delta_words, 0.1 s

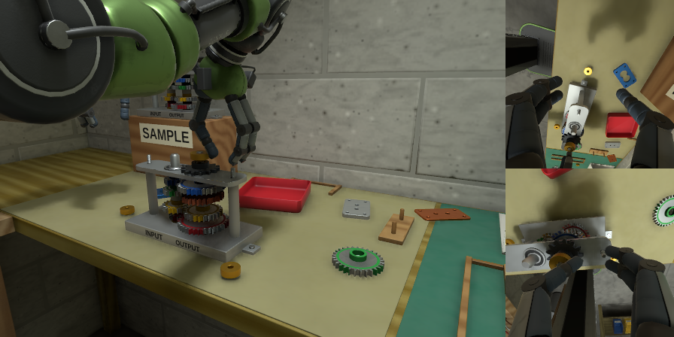R -52 124 567, 0 100 0, 84 0 -54, 32, tips 0 -19 142, 12 30 147, -12 30 147. L -294 78 717, 0 100 0, 39 0 92, 79, tips 0 49 146, 12 -47 147, -12 -48 147. Base. Camera 286, 0 26 97, 100 2 0

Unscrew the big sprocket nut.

R left 3 down 2 away 31 tipaway 0 open 16t500484504i500500500m500500500 L down 1 away 2 tipaway 0 open 1t500500500i500500500m500500500 B500500500
